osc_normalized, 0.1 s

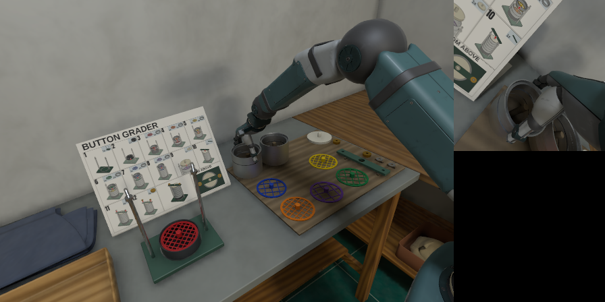R 714 -214 94, -1 0 -100, 94 -33 -1, 96, tips 16 -13 122, 21 110 122, 3 107 125. Base. Camera 177 376 586, 63 -58 -51, -72 -68 -11

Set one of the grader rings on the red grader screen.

[-0.002, 0.027, 0.115, 0.000, 0.000, 0.000, -0.92, 0.000, 0.000, 0.000, 0.000, 0.000, 0.000, 0.000, 0.000, 0.000, 0.000, 0.000, 0.000]
